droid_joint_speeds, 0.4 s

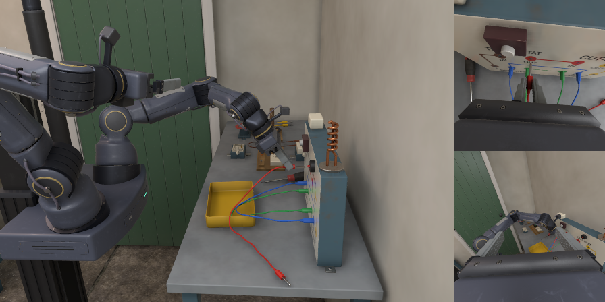R joints -7 -17 -28 109 56 87 86, 329 -204 486, 32 94 -13, 94 -33 -12, 110. L joints 21 70 72 87 71 -75 64, 638 76 164, 57 -1 -82, -1 -100 0, 13. Torso joints 543. Base. Camera 574 -1003 625, -11 93 -36, 99 9 -5

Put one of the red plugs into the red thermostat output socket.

[0.00, 0.00, 0.00, 0.00, 0.00, 0.00, 0.00, 0.00, -0.06, 0.03, -0.02, -0.17, 0.02, 0.04, -0.11, 1.00, 0.000, 0.000, 0.000, 0.000]
